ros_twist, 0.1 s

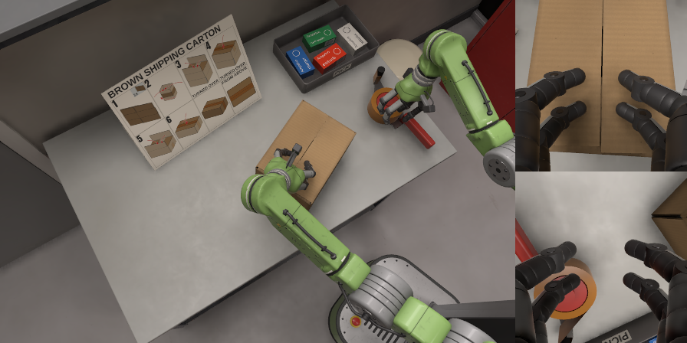R 530 -293 1001, 0 27 -96, 57 79 22, 45, tips 18 -30 147, 18 30 147, -18 30 147, -18 -30 147. L 641 37 1065, 9 -64 -77, -99 -12 -1, 30, tips 18 23 146, 18 -23 147, -18 -23 147, -18 24 147. Base. Camera 489 394 2076, 20 -26 -94, -76 -65 2

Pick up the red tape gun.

right_twist: {linear: {x: -0.105, y: -0.178, z: -0.123}, angular: {x: -0.55, y: -0.11, z: 0.76}}
right_gripper: {position: 0.044}
right_thumb: {thumb_x: 0.000, thumb_y: 0.000, thumb_z: 0.000}
right_index: {index_x: 0.000, index_y: 0.000, index_z: 0.000}
right_middle: {middle_x: 0.000, middle_y: 0.000, middle_z: 0.000}
right_ring: {ring_x: 0.000, ring_y: 0.000, ring_z: 0.000}
left_twist: {linear: {x: 0.000, y: 0.000, z: 0.000}, angular: {x: 0.00, y: 0.00, z: 0.00}}
left_gripper: {position: 0.030}
left_thumb: {thumb_x: 0.000, thumb_y: 0.000, thumb_z: 0.000}
left_index: {index_x: 0.000, index_y: 0.000, index_z: 0.000}
left_middle: {middle_x: 0.000, middle_y: 0.000, middle_z: 0.000}
left_ring: {ring_x: 0.000, ring_y: 0.000, ring_z: 0.000}
cmd_vel: {linear: {x: 0.000, y: 0.000}, angular: {z: 0.00}}
